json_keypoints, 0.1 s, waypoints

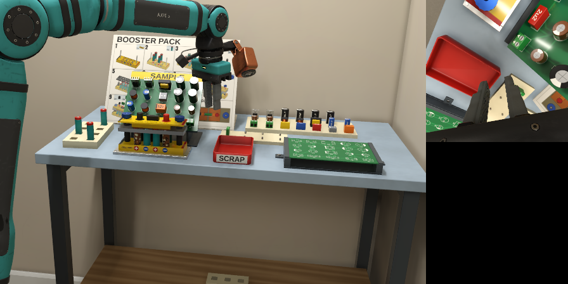R 631 -399 977, 7 -7 -100, 69 73 0, 24. Camera -696 -525 1312, 94 9 -32, 10 -99 3
{"arm": {"points": [622.6, -390.6, 1096.2, 616.0, -414.8, 976.9, 645.9, -383.1, 976.7]}}

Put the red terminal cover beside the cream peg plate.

{"arm": {"points": [603.9, -351.7, 1111.6, 588.9, -372.3, 992.0, 627.9, -345.3, 991.9]}}
